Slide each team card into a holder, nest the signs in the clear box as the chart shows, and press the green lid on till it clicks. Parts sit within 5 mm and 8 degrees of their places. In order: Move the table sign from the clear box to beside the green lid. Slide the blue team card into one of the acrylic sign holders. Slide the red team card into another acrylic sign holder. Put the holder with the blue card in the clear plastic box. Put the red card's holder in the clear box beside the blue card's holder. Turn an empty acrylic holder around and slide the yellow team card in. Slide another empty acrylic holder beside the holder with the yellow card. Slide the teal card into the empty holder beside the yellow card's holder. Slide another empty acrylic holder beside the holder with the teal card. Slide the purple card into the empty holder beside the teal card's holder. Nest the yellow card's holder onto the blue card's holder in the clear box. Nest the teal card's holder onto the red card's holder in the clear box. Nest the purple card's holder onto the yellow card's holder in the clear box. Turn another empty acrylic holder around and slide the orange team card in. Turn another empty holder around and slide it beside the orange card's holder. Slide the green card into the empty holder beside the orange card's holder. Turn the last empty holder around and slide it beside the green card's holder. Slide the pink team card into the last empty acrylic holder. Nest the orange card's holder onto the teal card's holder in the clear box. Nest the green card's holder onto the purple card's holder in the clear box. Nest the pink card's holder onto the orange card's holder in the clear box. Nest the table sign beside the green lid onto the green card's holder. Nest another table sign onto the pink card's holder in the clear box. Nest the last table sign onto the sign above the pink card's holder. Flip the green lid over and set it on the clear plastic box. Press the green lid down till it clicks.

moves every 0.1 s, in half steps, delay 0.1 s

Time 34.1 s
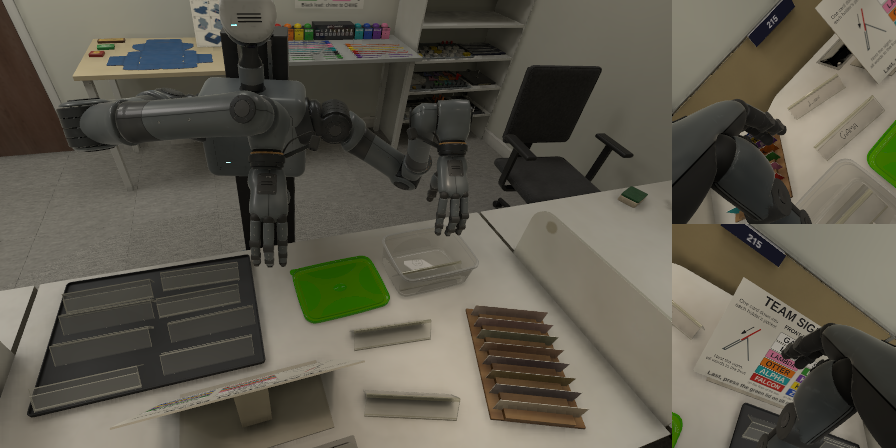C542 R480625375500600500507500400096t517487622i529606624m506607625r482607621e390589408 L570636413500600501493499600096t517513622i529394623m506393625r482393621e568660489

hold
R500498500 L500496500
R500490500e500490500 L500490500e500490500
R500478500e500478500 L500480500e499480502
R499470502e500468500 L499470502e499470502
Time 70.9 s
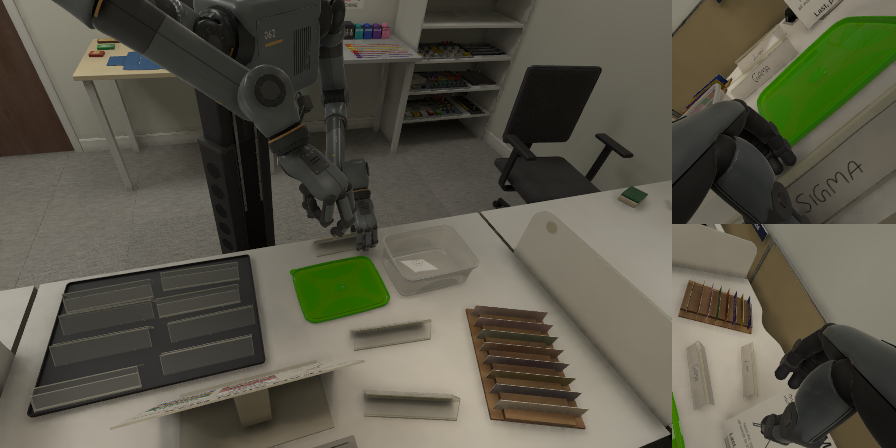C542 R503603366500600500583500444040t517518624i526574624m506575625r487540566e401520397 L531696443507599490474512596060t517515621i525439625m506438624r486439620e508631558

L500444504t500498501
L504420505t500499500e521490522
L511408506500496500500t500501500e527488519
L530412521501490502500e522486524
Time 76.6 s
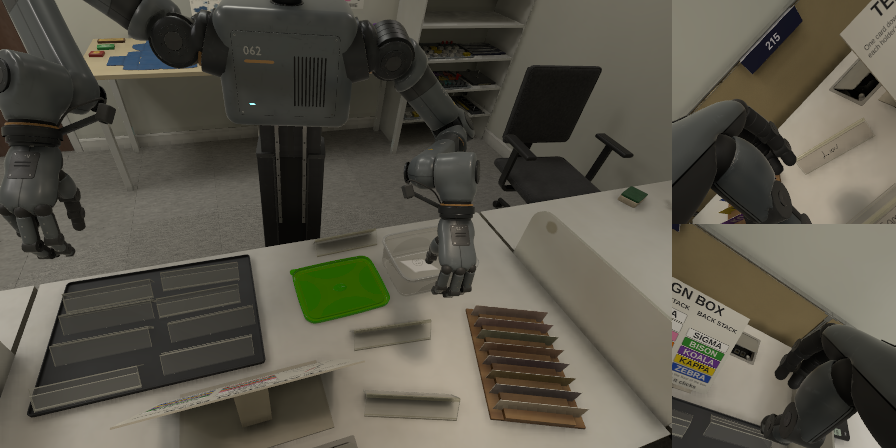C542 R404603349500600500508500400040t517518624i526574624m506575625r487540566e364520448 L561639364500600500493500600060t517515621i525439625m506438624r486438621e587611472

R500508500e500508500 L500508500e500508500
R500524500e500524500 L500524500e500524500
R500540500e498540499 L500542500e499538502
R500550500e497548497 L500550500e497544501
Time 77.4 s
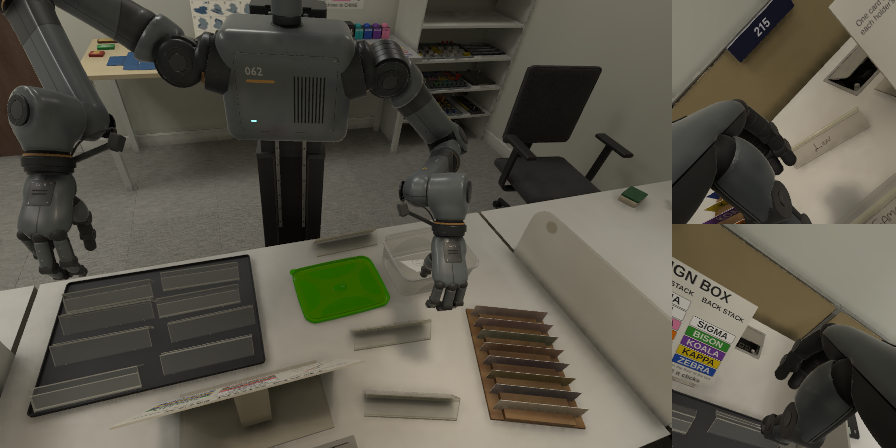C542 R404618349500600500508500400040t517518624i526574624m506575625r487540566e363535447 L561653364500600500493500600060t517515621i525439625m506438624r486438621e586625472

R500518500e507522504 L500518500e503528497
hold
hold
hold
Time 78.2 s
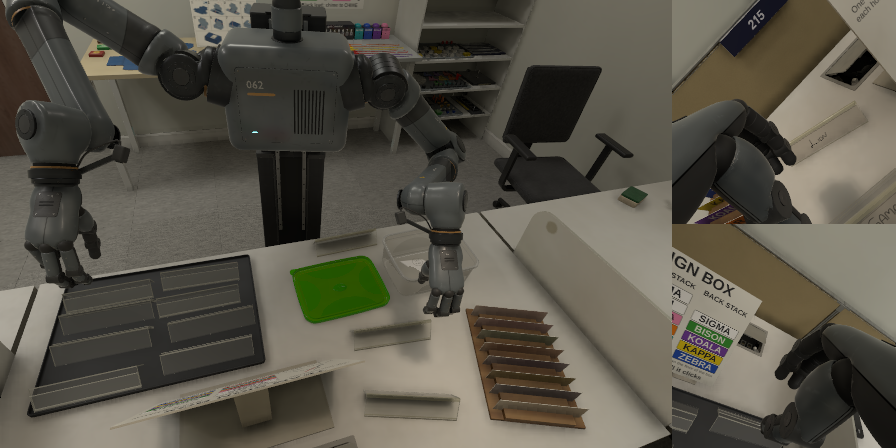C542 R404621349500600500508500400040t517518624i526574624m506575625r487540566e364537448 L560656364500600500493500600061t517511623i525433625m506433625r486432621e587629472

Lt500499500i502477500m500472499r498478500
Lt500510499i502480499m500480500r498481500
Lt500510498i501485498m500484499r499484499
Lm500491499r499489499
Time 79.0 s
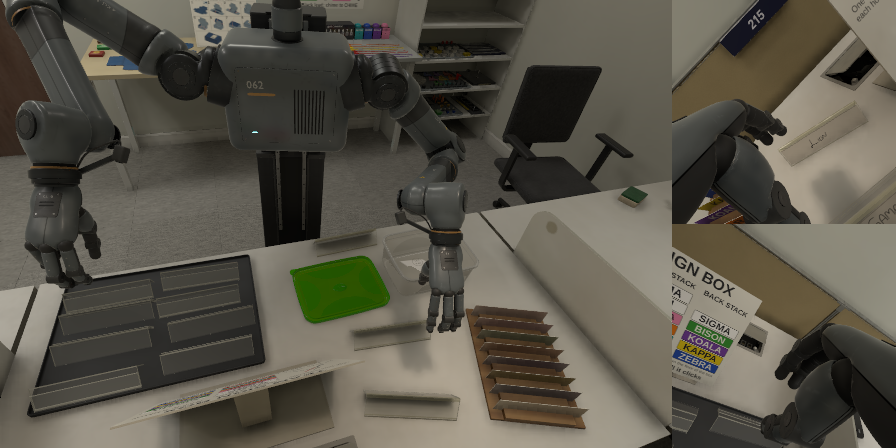C542 R404621349500600500508500400040t517518624i526574624m506575625r487540566e364537448 L561656364500600500493500600096t516512622i529394623m506393624r482393621e587629472

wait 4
L531510482500502500500t500490501i499508501m500505500r500504500
L561520465500504500500t500485501i499514501m500510500r501509500
L582526450500504500500t500484501i499515501m500513500r501512500
L591530444500504500500t500486500i499513500m500513500r501511500
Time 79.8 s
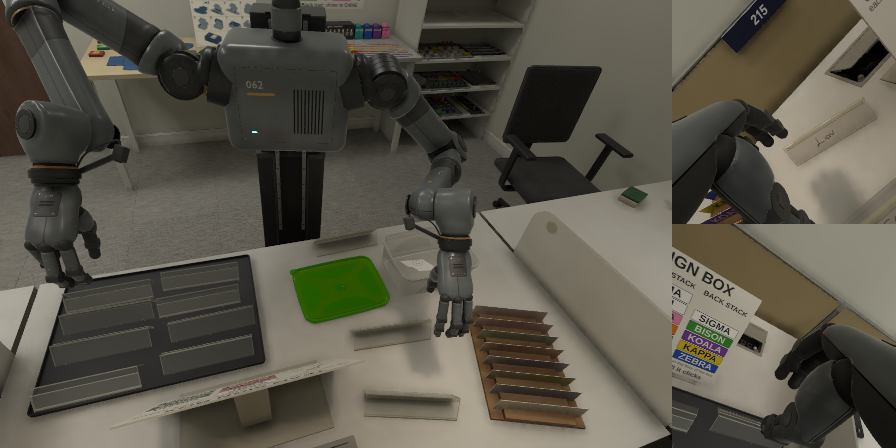C542 R404621349500600500508500400040t517518624i526574624m506575625r487540566e364537448 L569659359500600500495500600081t517501623i528405625m506401624r483400621e589627468

L592532445498506499500t500486500i499513500m500512500r501511500
L592530445498506499500t500487500i499512500m500512500r501512500
L592528445498504499500t500488500i499512500m500512500r501512500
L592530445498504499500t500490500i499512500m500512500r501512500
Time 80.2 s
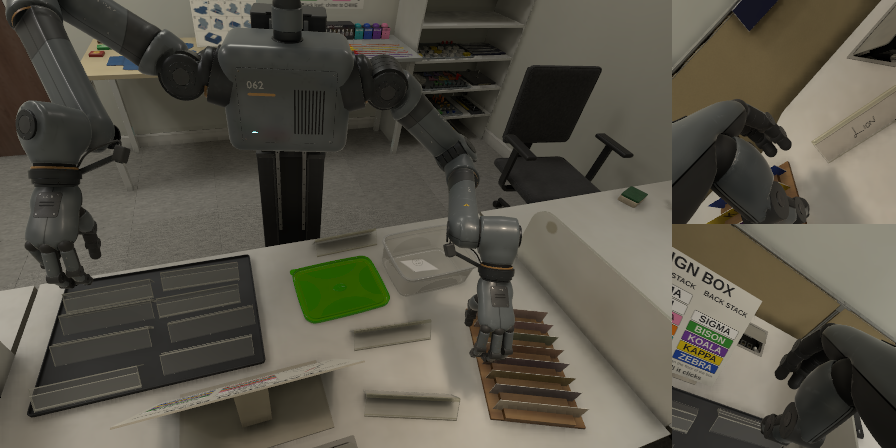C542 R404621349500600500508500400040t517518624i526574624m506575625r487540566e364537448 L588666346500600501499499600048t517484623i526421625m506417624r484416621e591624458

L592532445498506499500t500491500i499512500m500512500r501512500
L592532445499506497500t500492500m500512500r501512500
L592530445499504497500t500493500i500505500m500510500r501512500
L589532448498504499500t500498500i500503500m500505500r501506500
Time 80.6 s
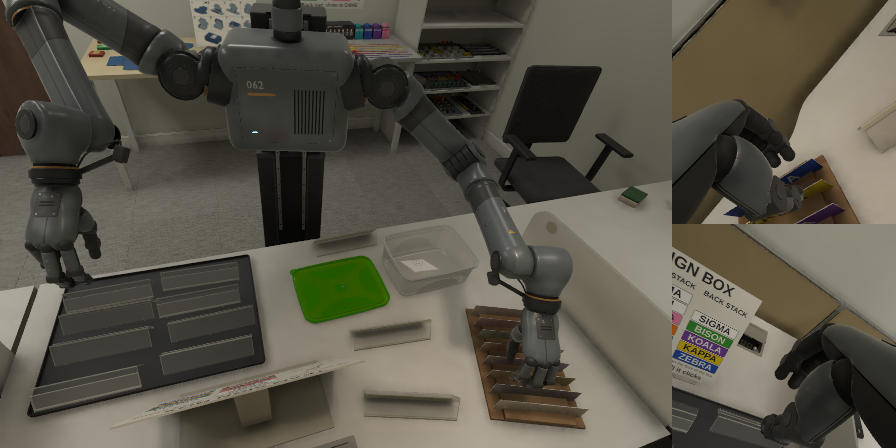C542 R404621349500600500508500400040t517518624i526574624m506575625r487540566e364537448 L608673334500600501504499600023t517473623i525434625m506432625r485431621e591621443

L579534455498504499500t500498500m500503500r500504500
L561534465501504498500t501500500i500502500m500501500
L534520479t501495499i500504499m500502500
Lt501500500i500501500m500501500
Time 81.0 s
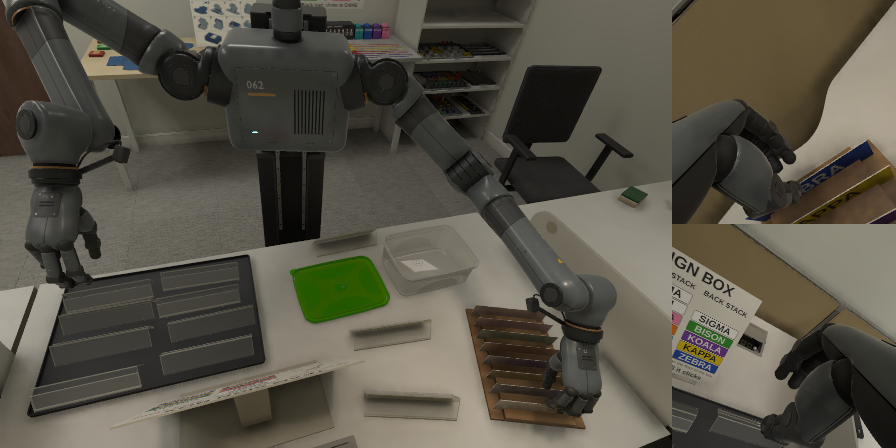C542 R404621349500600500508500400040t517518624i526574624m506575625r487540566e364537448 L623680325499600501507500600017t517471623i525437625m506436624r486436621e587616426

Lt500497499i500502499
Lt499501500i500498500
hold
Lt500501501
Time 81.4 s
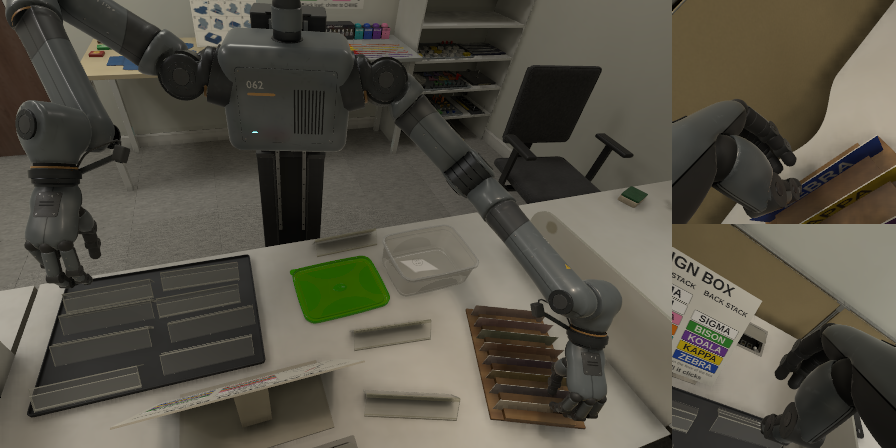C542 R404621349500600500508500400040t517518624i526574624m506575625r487540566e364537448 L623680325500600500507500600014t517469623i525438624m506437624r486437621e587616426

L500502500
L500502500
hold
hold
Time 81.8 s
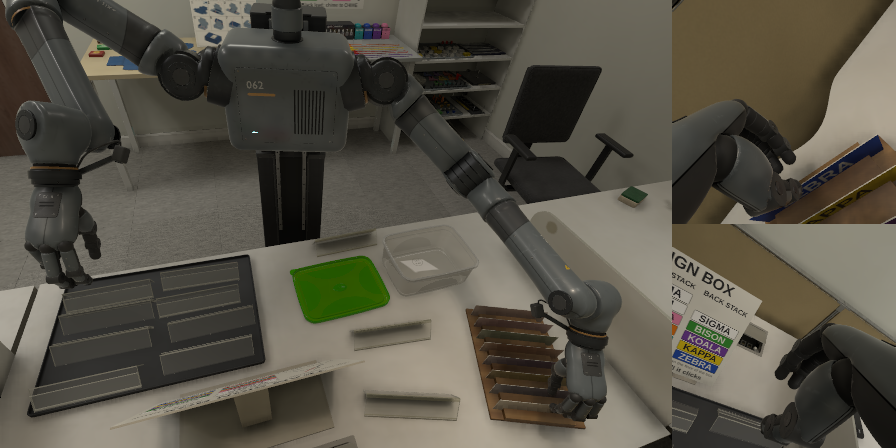C542 R404621349500600500508500400040t517518624i526574624m506575625r487540566e364537448 L623680325500600500507500600016t517469624i525437624m506437624r486437621e587616426

hold
L495526503
L492550504500502500500
L492554504
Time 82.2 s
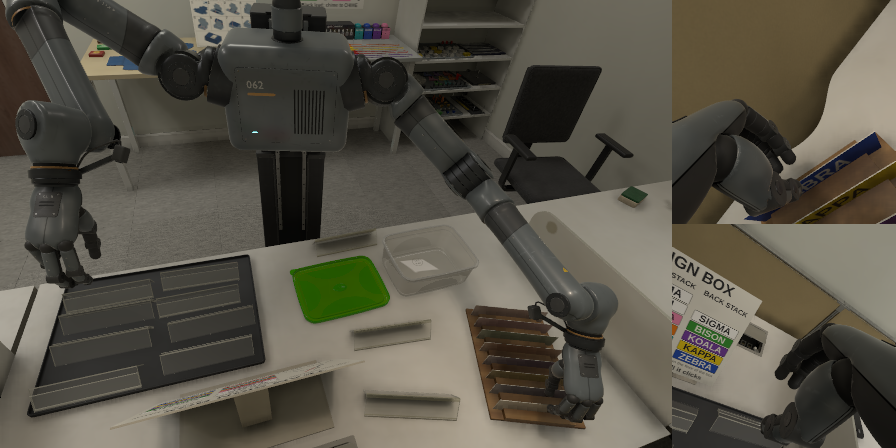C542 R404621349500600500508500400040t517518624i526574624m506575625r487540566e364537448 L622686325500600501508499600016t517469624i525437624m506437624r486437621e585617425

L497540501
L499524502
hold
hold
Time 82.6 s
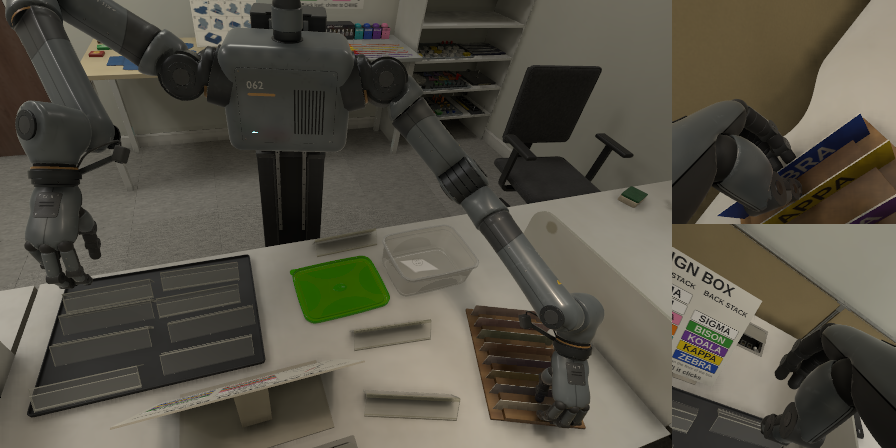C542 R404621349500600500508500400040t517518624i526574624m506575625r487540566e364537448 L622691325500600500508500600016t517469624i525437624m506437624r486437621e583618422

hold
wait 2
L500496500t500495500i500504500m500505500r501506500
L500494500
Lt500495500i500504500m500505500r501506500
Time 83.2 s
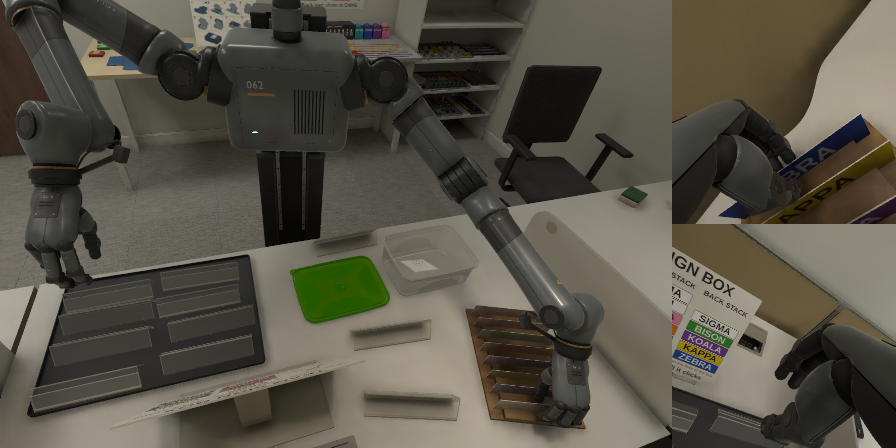C542 R404621349500600500508500400040t517518624i526574624m506575625r487540566e364537448 L622691325500600500508500600011t517467624i525439624m506440625r486440621e583618423

Lt500495500i500504500m500505500r501506499
Lt500495500i500504500m500505500r501506499
Lt500495500i500504500m500505500
Lt500496500i500504500m500501500r500499500
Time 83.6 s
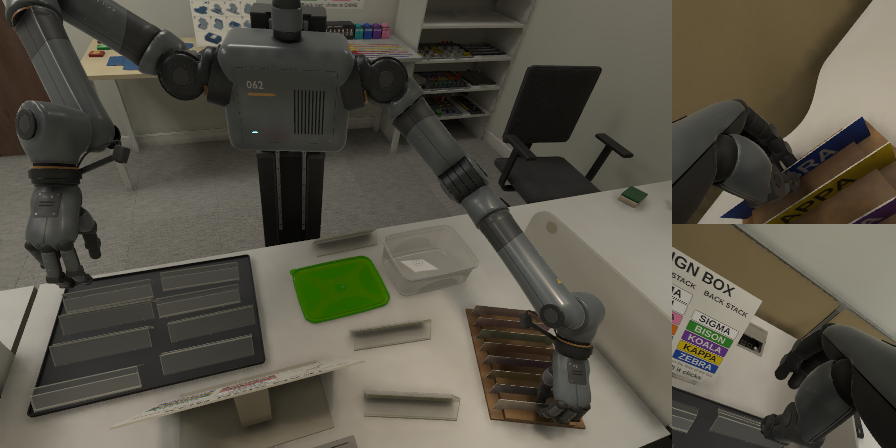C542 R404621349500600500508500400040t517518624i526574624m506575625r487540566e364537448 L622691325500600500508500600000t517461624i524444624m506446625r487446621e583618423

L499494502t500498499m500501499r500501500
L499470502t500494498i500501499m500502499
L498442499t501490496i500503498m500504498r500502499
L493424502t501487496i500505498m500505498r500503499
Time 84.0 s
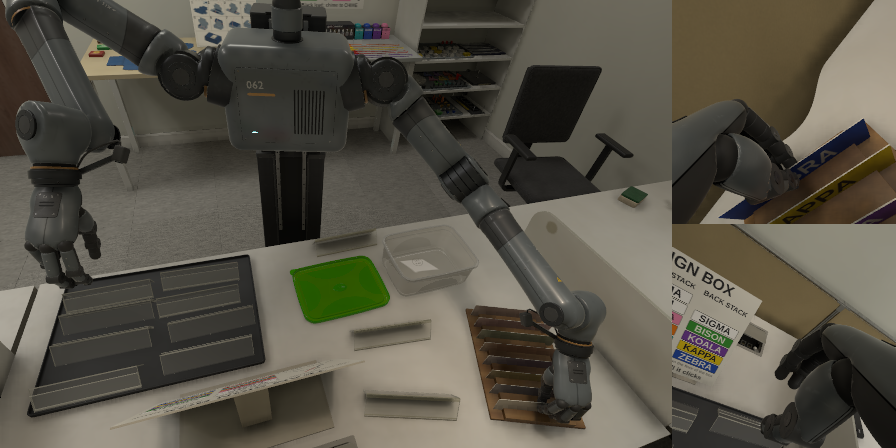C542 R404621349500600500508500400040t517518624i526574624m506575625r487540566e364537448 L622686325500600500508500600000t517460624i524446624m506446625r487447621e586618426

L482426509t501489496
L449452524504498501500i499507497r500501500
L417480539506496502500
L399496548508496502500r500501500
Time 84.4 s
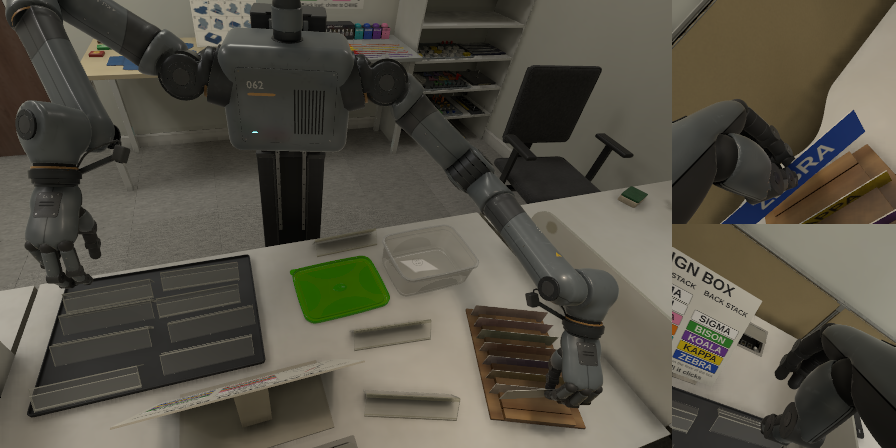C542 R404621349500600500508500400040t517518624i526574624m506575625r487540566e364537448 L615674329500600502507498600000t517459623i524446624m506447625r487448621e591619439

L397498550508496502500
L397500548510496503500
L399500548510496503500
L399502550510496503500
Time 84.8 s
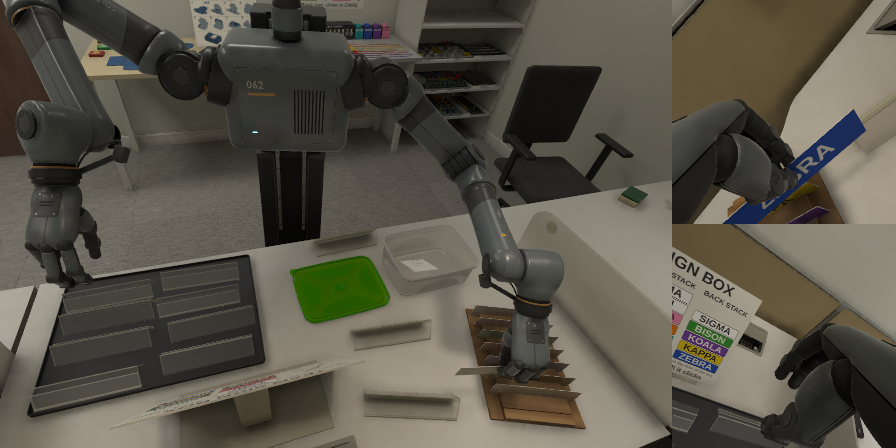C542 R404621349500600500508500400040t517518624i526574624m506575625r487540566e364537448 L593673340500600508503493600000t517459623i524446624m506447625r487448621e591624451

L396502551510496503500i500506498r500502499
L397500550508496502500
L399498548508496502500
L399498548510496503500
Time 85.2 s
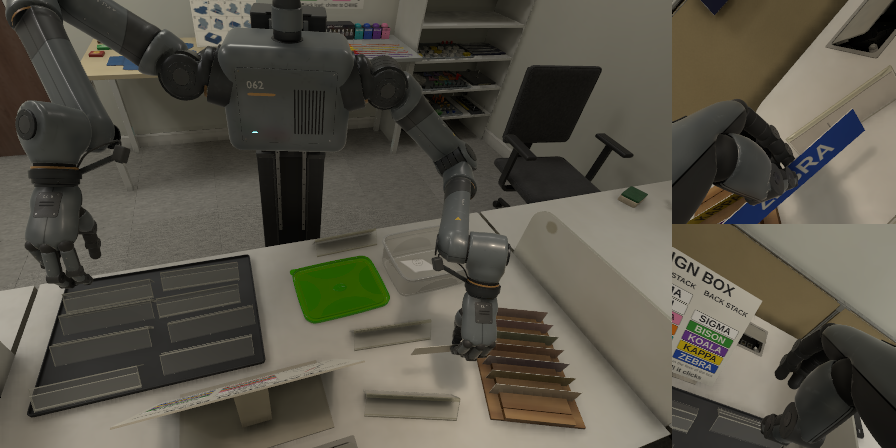C542 R404621349500600500508500400040t517518624i526574624m506575625r487540566e364537448 L571672351498599513499487599000t517459623i524445624m506447625r487449621e588628459

L399500548510496503500
L397500543510498503500
L394500538510496503500
L392500529508496502500
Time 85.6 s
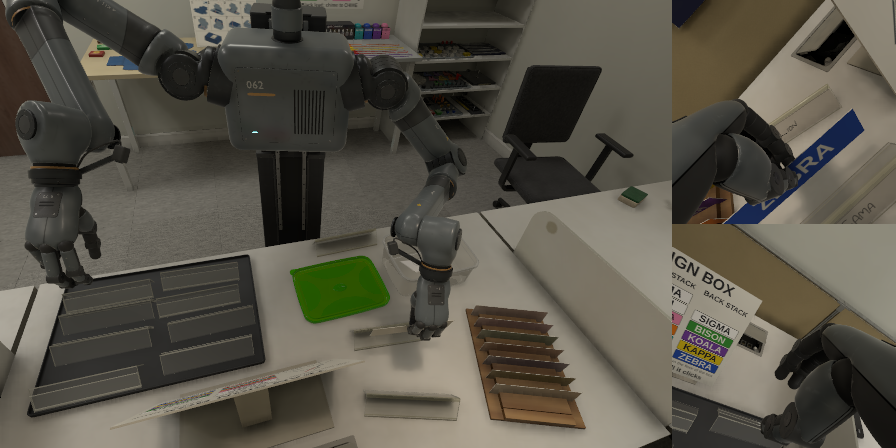C542 R404621349500600500508500400040t517518624i526574624m506575625r487540566e364537448 L549672362496598519497481598000t517459623i524445624m506447625r487449621e583633460

L390502523508496500500
L388502516510496501500e461526457
L388502509510496503500e455526448
L389504501508496502500
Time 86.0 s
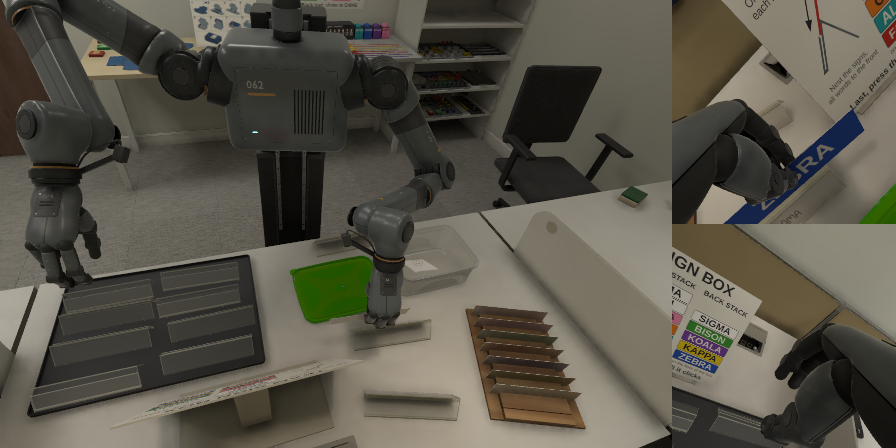C542 R404621349500600500508500400040t517518624i526574624m506575625r487540566e364537448 L525672366495597524493475597000t517459623i524445624m506447625r487449621e574639451

L389506493508496502500
L390504485508496502500
L392504477508494500500
L394506471508494502500
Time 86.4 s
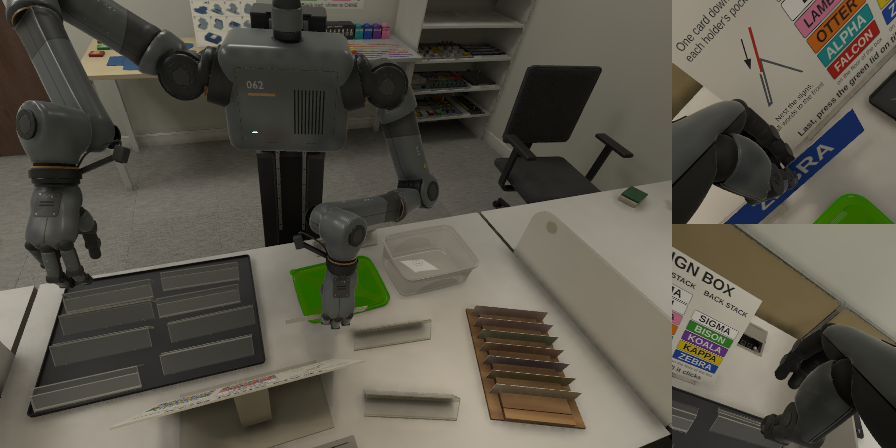C542 R404621349500600500508500400040t517518624i526574624m506575625r487540566e364537448 L501672365493595530490470595000t517459623i524445624m506447625r487449621e559644437

L395506467508496502500
L393506467508496502500e425486433
L391504466506496502500e438470422
L394504465506496502500e451454414
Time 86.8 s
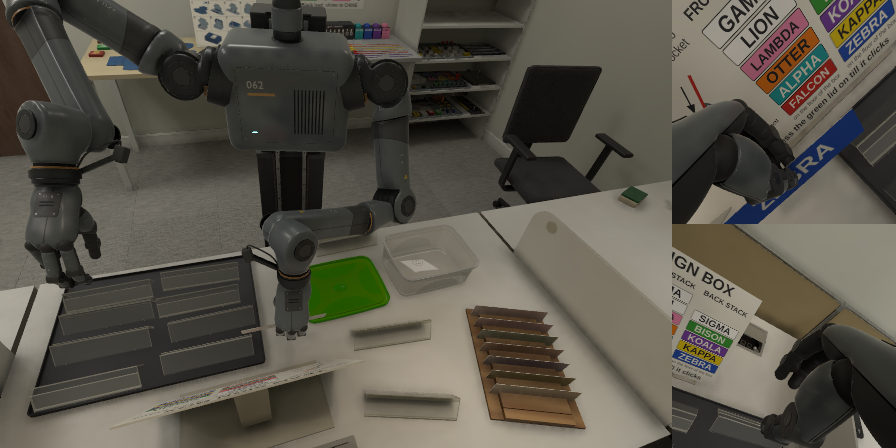C542 R404621349500600500508500400040t517518624i526574624m506575625r487540566e364537448 L478674358491593536487463592000t517459623i524445624m506447625r487449621e543641422

L396504464505496504500e452442412
L396504464507494504500e441434421
L396504464507494504500e420442440
L407504469505496504500e416450461
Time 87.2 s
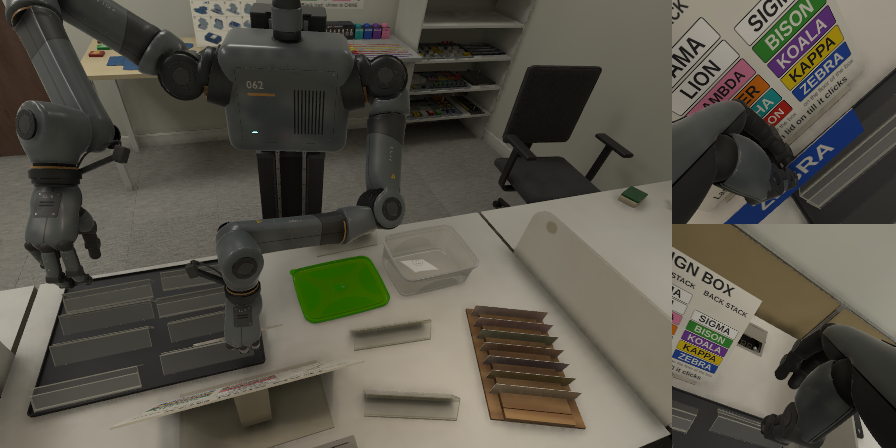C542 R404621349500600500508500400040t517518624i526574624m506575625r487540566e364537448 L455675351490591540485458590000t517459623i524445624m506447625r487449621e529627405

L422504476503496503500e430450470
L457500484t502490497e462466482
L487500494e490490493
L503500499
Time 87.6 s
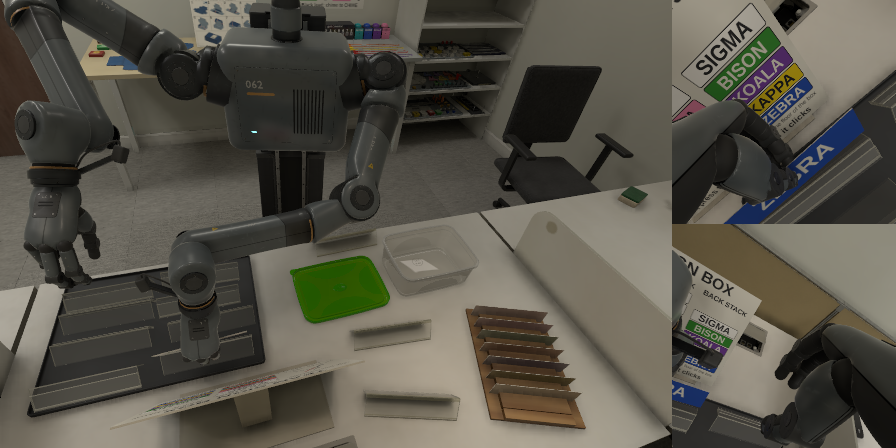C542 R404621349500600500508500400040t517518624i526574624m506575625r487540566e364537448 L441675347488590543483456588000t517459623i524445624m506447625r487449621e519620401

hold
hold
hold
L498508508496502501500
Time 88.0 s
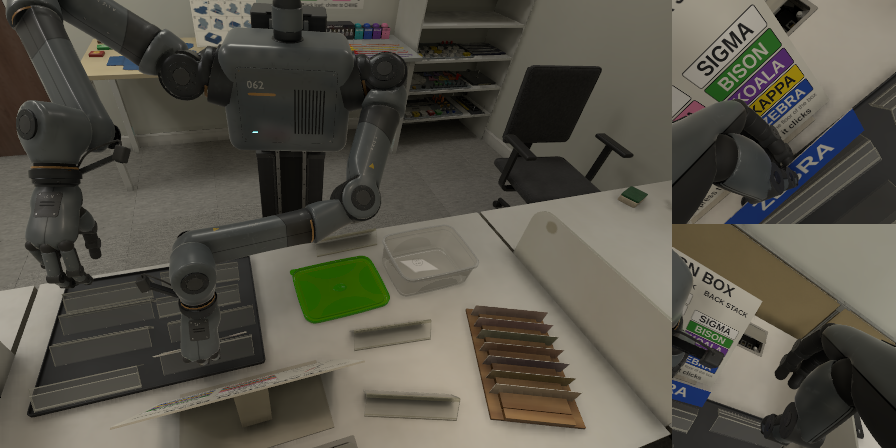C542 R404621349500600500508500400040t517518624i526574624m506575625r487540566e364537448 L441675347488590542483456588000t517459624i524445624m506447625r487449621e519621401

L497516516494506500500
L500518521492508500500
L498518520493506502500
L498520512496504501500
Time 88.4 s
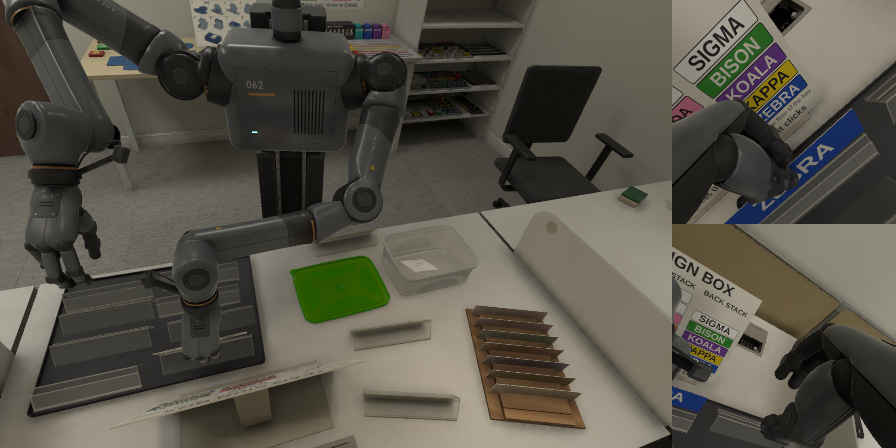C542 R404621349500600500508500400040t517518624i526574624m506575625r487540566e364537448 L441679350489592538487461591000t517459624i524445624m506447625r487449621e522624403

L501520503
L501516496
L501514496
L501510496
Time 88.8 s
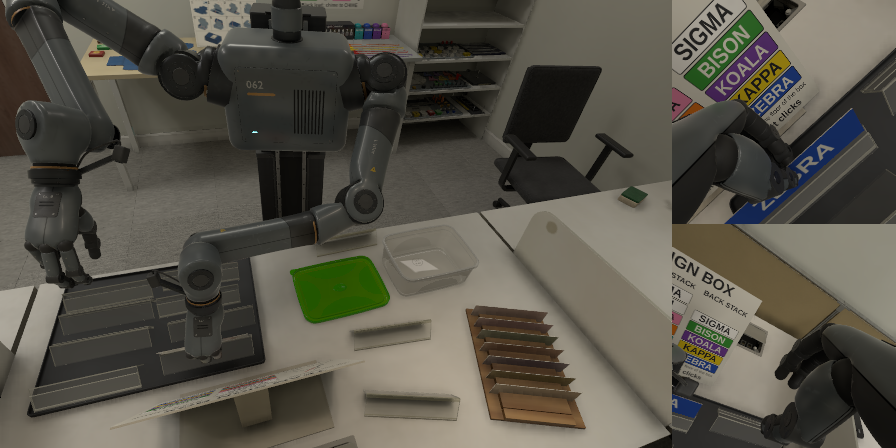C542 R404621349500600500508500400040t517518624i526574624m506575625r487540566e364537448 L441682350489592537488462592000t517459624i524445624m506447625r487449621e521625404

L503508499
L500506500
L499508504
L499510504
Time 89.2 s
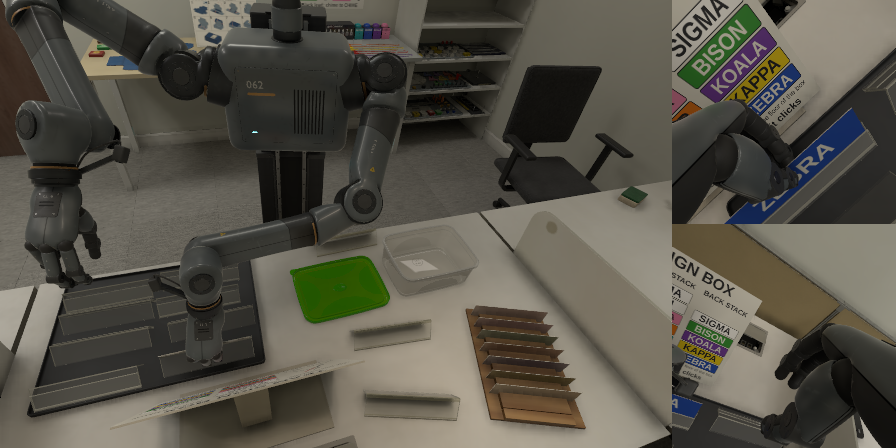C542 R404621349500600500508500400040t517518624i526574624m506575625r487540566e364537448 L441684350489592537488462592000t517459624i524445624m506447625r487449621e521625404

L498510506
L498508508
L497506510
L495506517
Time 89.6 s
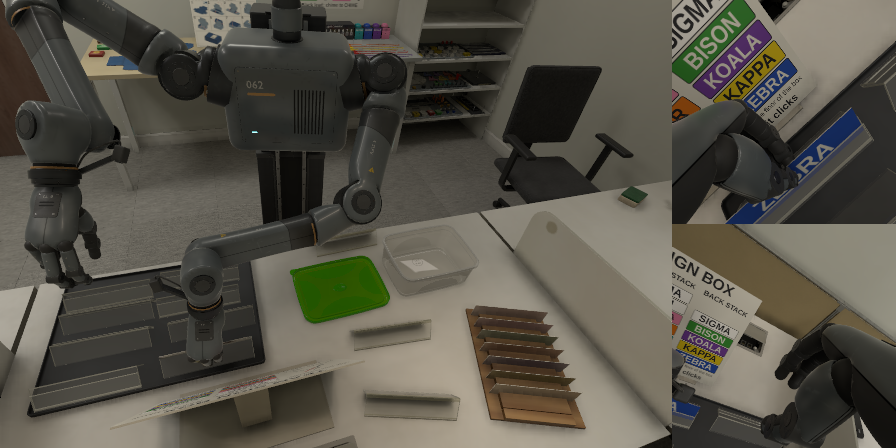C542 R404621349500600500508500400040t517518624i526574624m506575625r487540566e364537448 L441686351489592537488462592000t517459624i524445624m506447625r487449621e521626405

L495504524
L497502516
hold
hold
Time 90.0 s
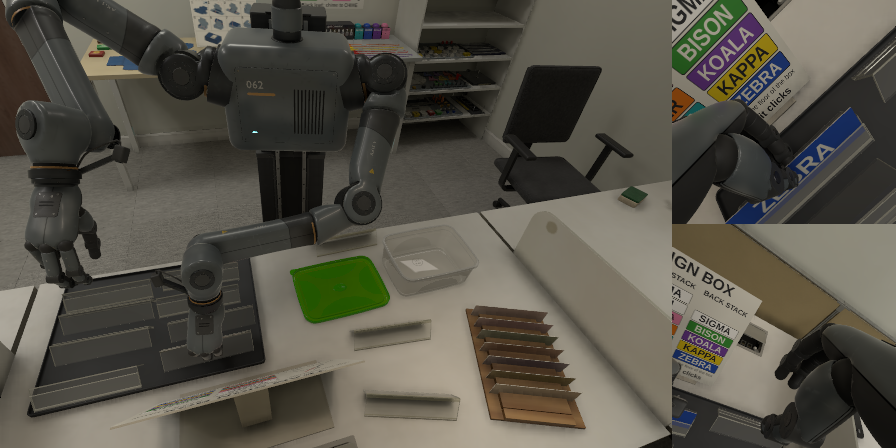C542 R404621349500600500508500400040t517518624i526574624m506575625r487540566e364537448 L440687354489592537488462592000t517459624i524445624m506448624r487449620e522627406

Lt501492497i500505498m500502499
L500500500t500497499i500502499m500501500
L500498500t500501500i500499500m500499500r500499500
Lt500501500i500499500m500498500r500498500
L500496500t500502500i500498500m500498500r500497500
L503494499t500502500i500498500m500497500r500497500
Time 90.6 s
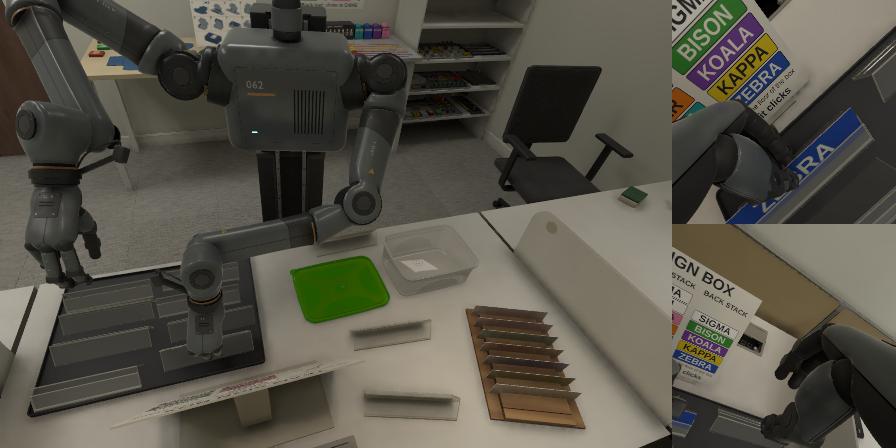C542 R404621349500600500508500400040t517518624i526574624m506575625r487540566e364537448 L440687355489592537488462592000t517461624i524443624m506446625r487448620e522627406

L512480495t500506500i501494500m500494500r499493500
L526468491498500499500t500507500i501494500m500492500r499492500
L558472503496502499500i500496500m500494500r499492501
L588484519494504498500e596520513
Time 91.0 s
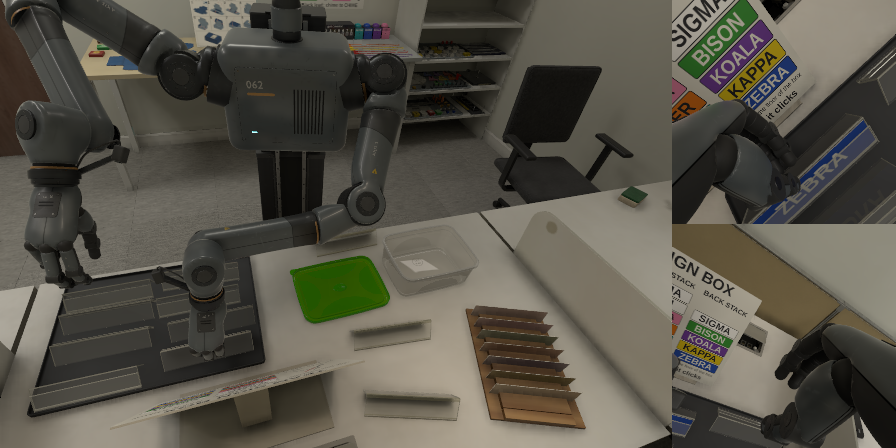C542 R404621349500600500508500400040t517518624i526574624m506575625r487540566e364537448 L444682353489593536488463592012t517467624i525438624m506439625r486440620e528628406

L604490528494504498500e611518522
L606490529494504498500
L606490529494506498500
L606492529494506498500
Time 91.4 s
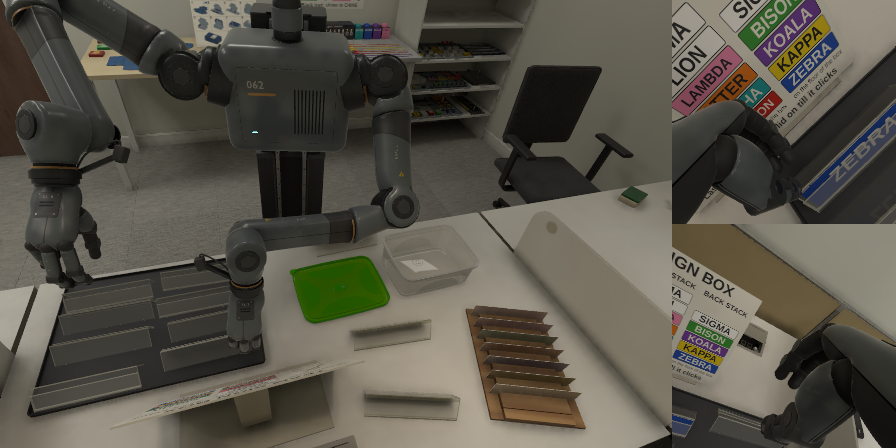C542 R404621349500600500508500400040t517518624i526574624m506575625r487540566e364537448 L466679359491595531491468594015t517469624i525437624m506437625r486437621e552631412

L606492529494504498500
L607490527492504498500e598484549
L609490527492506498500
L609490527494506498500
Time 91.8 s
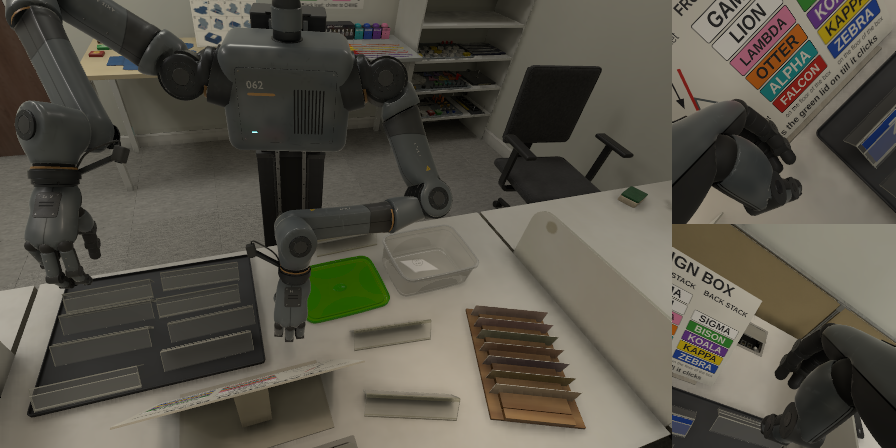C542 R404621349500600500508500400040t517518624i526574624m506575625r487540566e364537448 L489677364493596525494474596015t517469624i525437624m506437625r486437621e573629424

L605492526494504498500
L606494524495504496500
L606494522495504496500e576442565
L609494521494504498500
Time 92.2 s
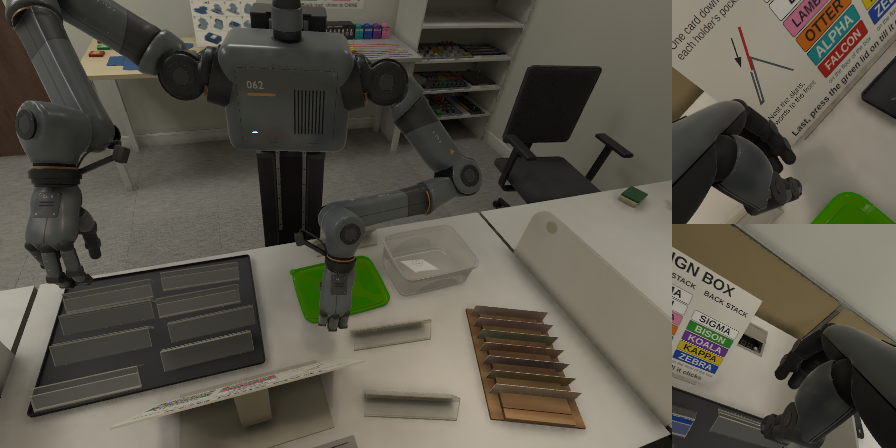C542 R404621349500600500508500400040t517518624i526574624m506575625r487540566e364537448 L512676369495598521497479598015t517469624i525437624m506437625r486437621e591619439

L610496517494504498500
L608498517494504498500
L608500515494504498500
L607500512494504498500
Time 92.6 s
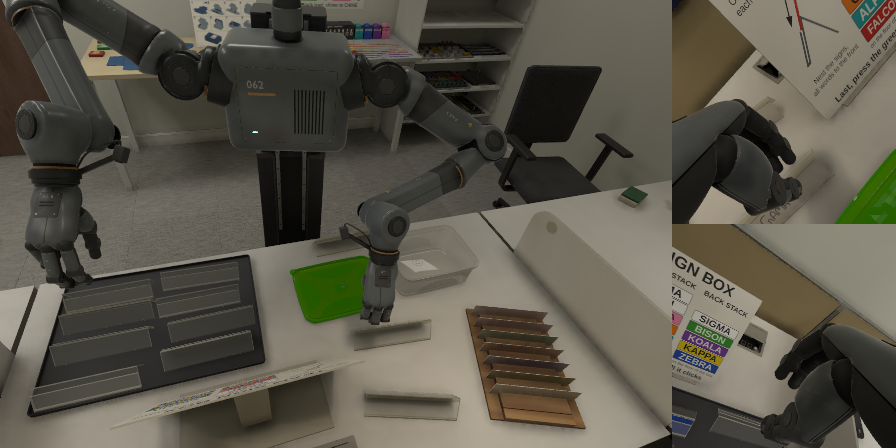C542 R404621349500600500508500400040t517518624i526574624m506575625r487540566e364537448 L536675373496599517499483599015t517469624i525437624m506437625r486437621e603603454

L608502510494502498500e526406544
L608504509494502498500
L609504507494504500500
L607504506494504500500
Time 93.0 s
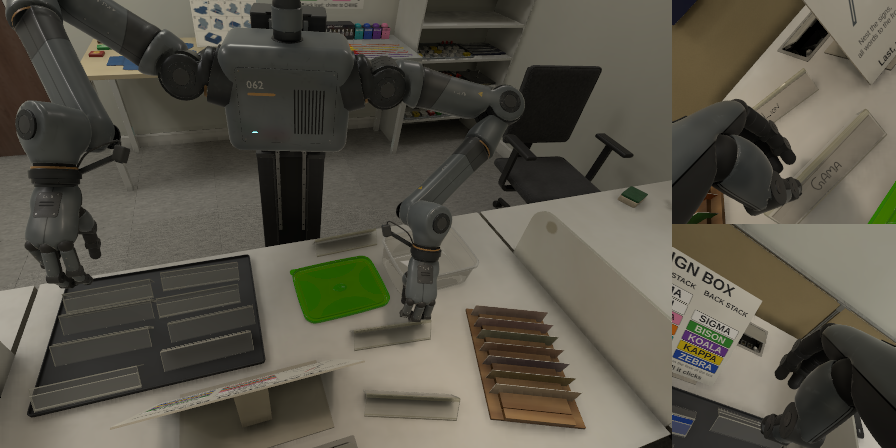C542 R404621349500600500508500400040t517518624i526574624m506575625r487540566e364537448 L559676375498599512502488599015t517469624i525437624m506437625r486437621e607583462

L611506505494502498500
L610506505494502498500
L608508504494504498500
L608506504494504498500
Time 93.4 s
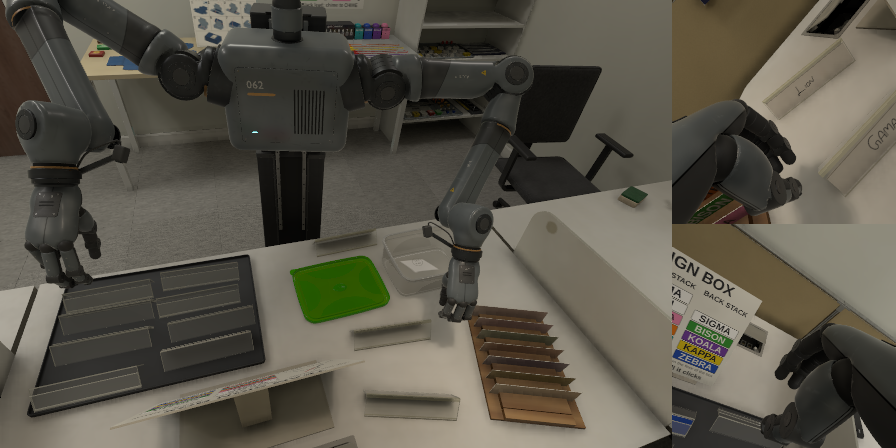C542 R404621349500600500508500400040t517518624i526574624m506575625r487540566e364537448 L583677376498600508504492600015t517469624i525437624m506437625r486437621e606572464

L610506505494502498500
L607506506494502498500
L591506505494502498500
L573504502
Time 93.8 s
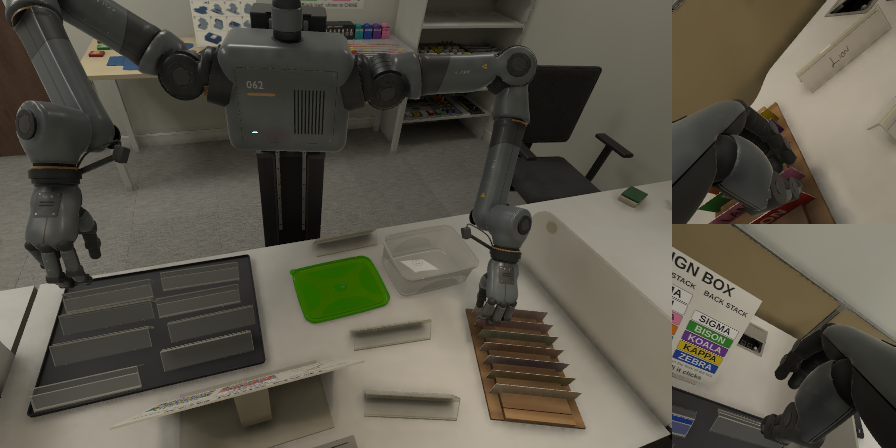C542 R404621349500600500508500400040t517518624i526574624m506575625r487540566e364537448 L606679377499600504506496600015t517469624i525437624m506437625r486437621e606568463

L565504501496500499500
L567502500496502499500e500496481
L574506506498502499500e501504477
L560502504498502499500
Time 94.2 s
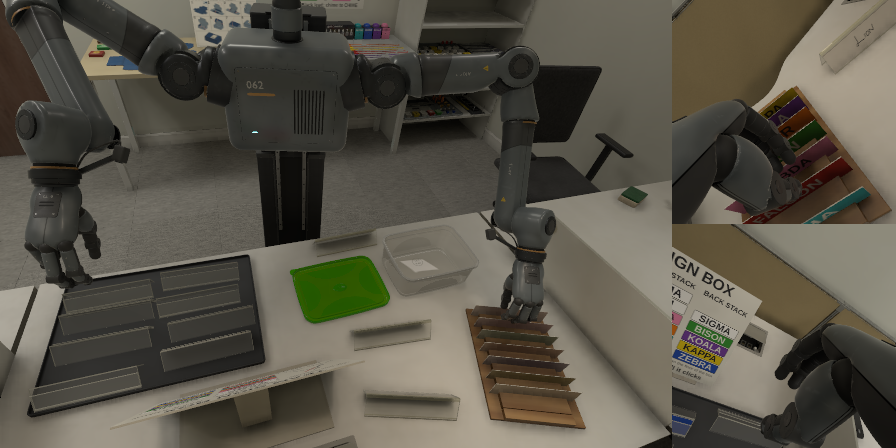C542 R404621349500600500508500400040t517518624i526574624m506575625r487540566e364537448 L620680377500600501508499600015t517469624i525437624m506437625r486437621e606568459

L530504505
hold
hold
hold
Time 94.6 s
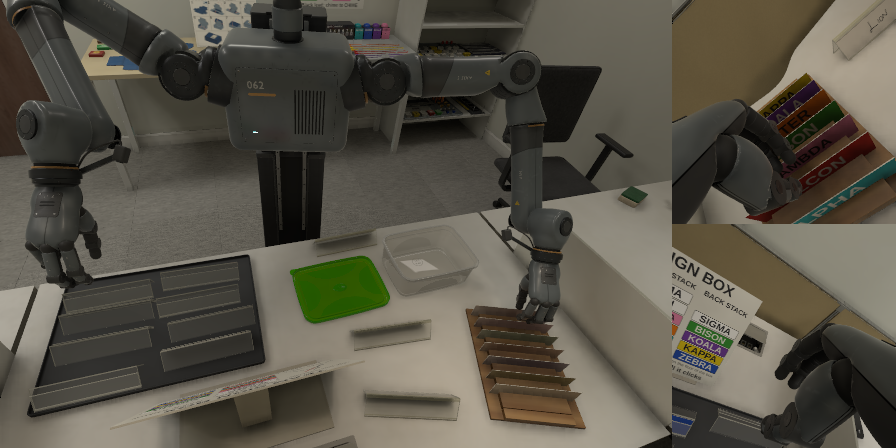C542 R404621349500600500508500400040t517518624i526574624m506575625r487540566e364537448 L626681377500600500508500600015t517469624i525437624m506437625r486437621e606569458

hold
L503524499500498500500
L503546497
L501548498
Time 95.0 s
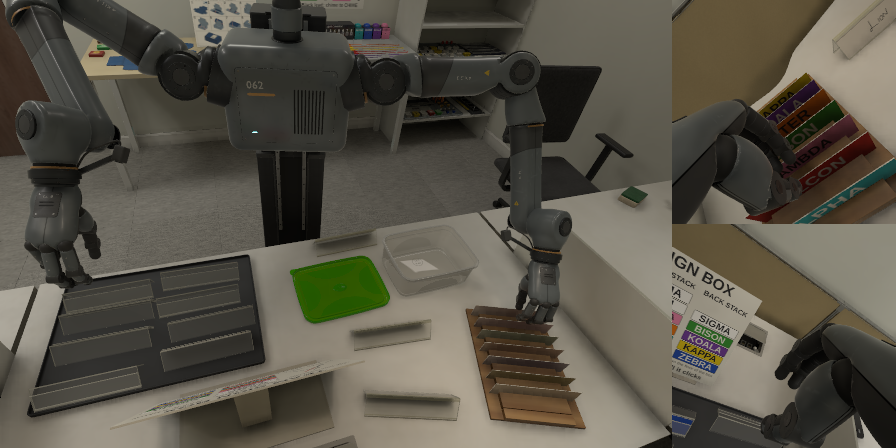C542 R404621349500600500508500400040t517518624i526574624m506575625r487540566e364537448 L626684377500600501508499600015t517469624i525437624m506437625r486437621e606573457

L501536498
L500520500
L500506500
hold
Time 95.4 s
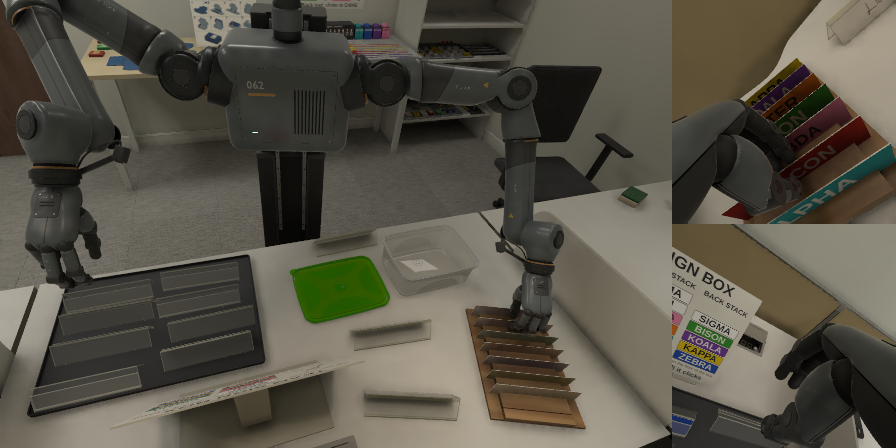C542 R404621349500600500508500400040t517518624i526574624m506575625r487540566e364537448 L626691377500600500507500600015t517469624i525437624m506437624r486437621e607577456

hold
Lt500496500i500502500m500502500r500504500
Lt500494500i500504500m500505500r501506500
Lr501506500
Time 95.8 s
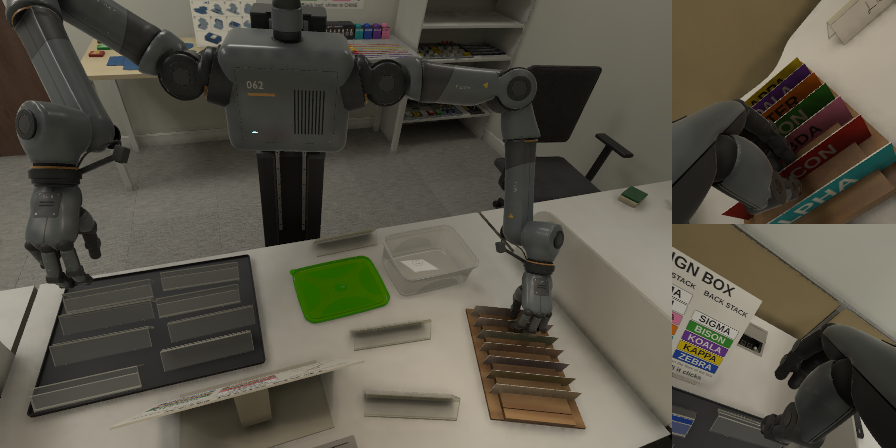C542 R404621349500600500508500400040t517518624i526574624m506575625r487540566e364537448 L626691377500600500507500600010t517466624i525439624m506439625r486440621e607577456

Lt500495500i500504500m500505500r501506500
Lt500495500i500504500m500505500r501506499
Lt500495500i500504500m500505500
L500496500t500498500i500504500m500505500r500501500
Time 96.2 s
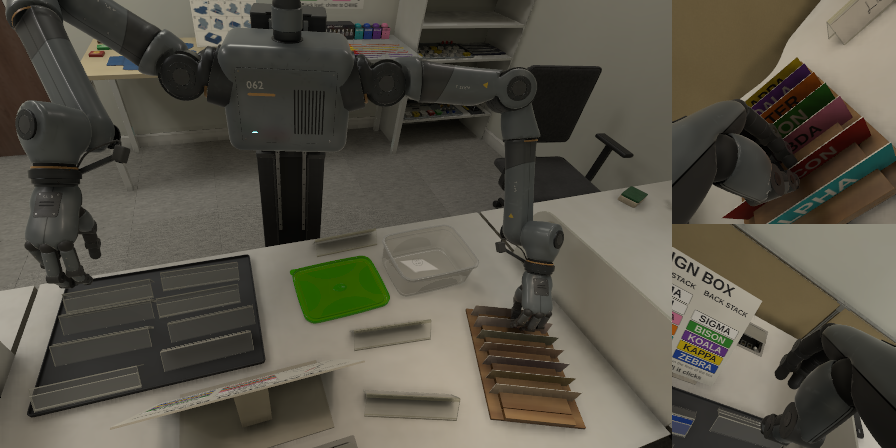C542 R404621349500600500508500400040t517518624i526574624m506575625r487540566e364537448 L626691377500600500507500600000t517461624i524444625m506445625r487446621e607577456

L500470500t500500499i500505500m500501500
L497444501t500495498i500500499m500501499r500501499
L491428501t501490497i500502499m500502499r500502499
L479430500502498501500t501486496i500504498m500503498
